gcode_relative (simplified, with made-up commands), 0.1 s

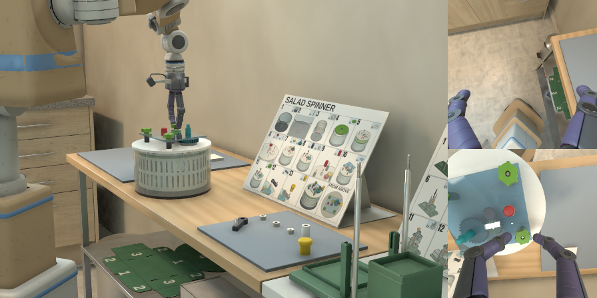R 506 -227 184, 0 0 -100, 72 69 0, 36, tips 0 -27 146, 0 26 147. L 420 273 251, 34 30 -89, 67 -74 0, 126, tips 0 95 133, 0 -94 134. Base. Camera -1197 -1069 500, 91 37 -21, 37 -93 -1

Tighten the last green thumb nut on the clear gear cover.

T1 G91 G1 X0.2 Y0.4 Z0.4 A0.0 B0.0 C12.0 S35.7
